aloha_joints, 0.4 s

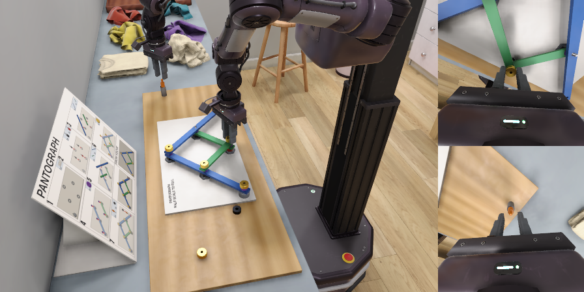R joints 100 44 -124 74 -64 14 81, 557 -344 884, 0 0 -100, 65 -76 0, 29. L joints 108 11 -134 113 -47 2 -150, 373 59 855, 0 0 -100, 41 -91 0, 23. Torso joints 754. Base. Camera 540 924 1541, -12 -77 -63, -98 18 -3
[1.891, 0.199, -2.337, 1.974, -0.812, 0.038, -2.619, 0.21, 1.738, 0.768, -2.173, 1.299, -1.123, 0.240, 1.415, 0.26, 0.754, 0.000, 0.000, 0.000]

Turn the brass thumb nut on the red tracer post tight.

[1.888, 0.199, -2.334, 1.973, -0.817, 0.038, -2.601, 0.35, 1.739, 0.768, -2.173, 1.300, -1.123, 0.240, 1.415, 0.26, 0.754, 0.000, 0.000, 0.000]
